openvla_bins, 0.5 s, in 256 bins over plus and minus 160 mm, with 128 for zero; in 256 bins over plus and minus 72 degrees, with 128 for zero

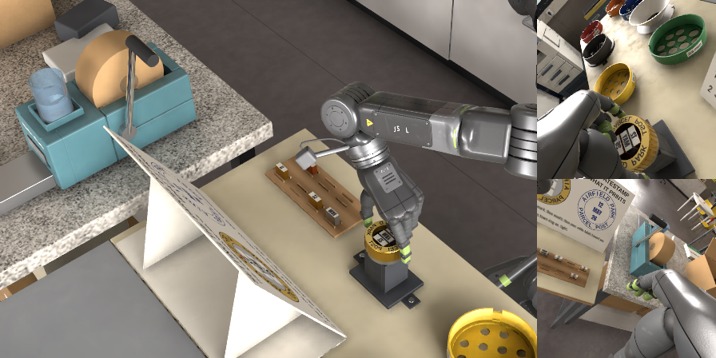R 197 -370 1566, 9 70 71, -93 31 -19, 96, tips 15 -12 123, 21 106 124, 4 106 125, -13 107 122, -28 104 102. L 189 95 1433, 9 70 71, -56 -55 62, 55, tips 15 1 124, 15 -94 126, 7 -44 74, -10 -40 66, -22 -39 59. Base. Camera 1207, -9 -70 -71

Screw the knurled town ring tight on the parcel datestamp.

128 128 128 128 128 128 255 128 128 128 128 128 128 128 128 128 128 128 128 128 128 128 128 128 128 129 137 137 77 127 116 128 128 139 128 128 128 128 128 128 128 128 128 128 128 128 128
